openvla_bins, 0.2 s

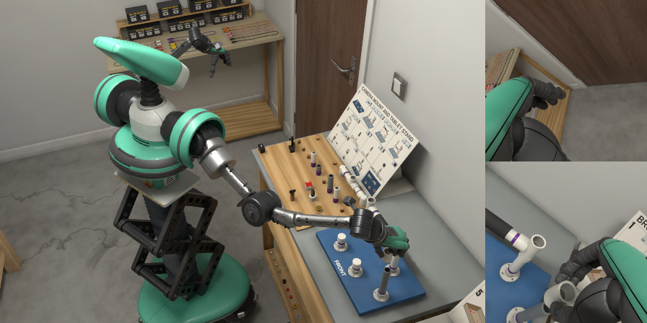R 415 260 1271, 11 73 67, 95 -28 15, 20, tips 15 29 124, 24 64 125, 6 65 125, -10 43 56, -22 42 51. L -98 -410 1964, 7 75 66, -63 55 -55, 96, tips 15 12 123, 21 -106 124, 4 -106 125, -13 -107 122, -28 -104 102. Base. Camera 1298, -7 -75 -66

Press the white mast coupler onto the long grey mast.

131 139 129 129 131 130 15 127 127 128 128 128 128 129 128 128 128 128 128 128 128 128 128 128 128 128 128 128 255 128 128 128 128 128 128 128 128 128 128 128 128 128 128 128 128 128 128
